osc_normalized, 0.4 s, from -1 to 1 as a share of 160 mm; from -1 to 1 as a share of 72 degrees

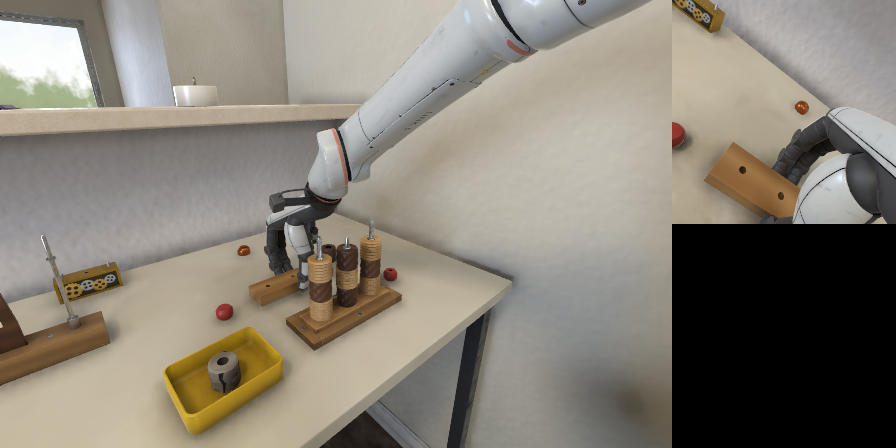R 688 -27 26, 0 0 -100, 100 0 0, 45, tips 22 33 176, 34 99 178, 9 99 178, -14 57 89, -30 57 80. Base. Camera 186 276 360, 72 -60 -36, -65 -76 -1

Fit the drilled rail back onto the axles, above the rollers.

[-0.033, -0.001, 0.445, 0.000, 0.000, 0.000, 0.56, 0.001, 0.006, -0.001, -0.001, -0.011, 0.000, -0.005, -0.009, -0.001, 0.001, 0.006, -0.024, -0.004, 0.006, -0.017, 0.000, 0.000, 0.000]
